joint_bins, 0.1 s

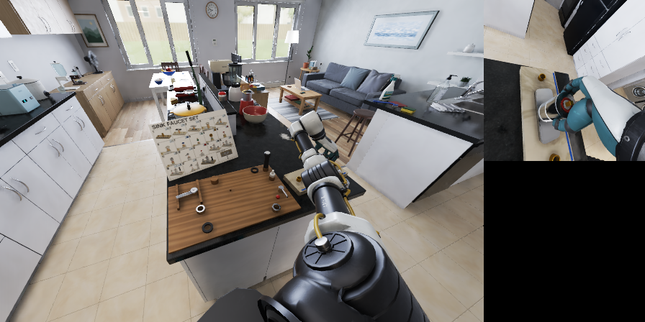R joints 39 58 42 5 -104 99, 257 -781 131, 0 0 -100, -82 -57 0, 55, tips 15 12 124, 24 82 125, 6 81 125, -10 43 55, -22 42 50. Torso joints 419. Base. Head -42 38. Camera 57 -64 624, 58 -52 -63, -67 -74 0

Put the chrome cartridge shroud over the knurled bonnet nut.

128 128 128 128 128 128 187 128 126 128 128 129 128 128 130 128 128 127 131 128 127 130 128 128 128 128 128 128
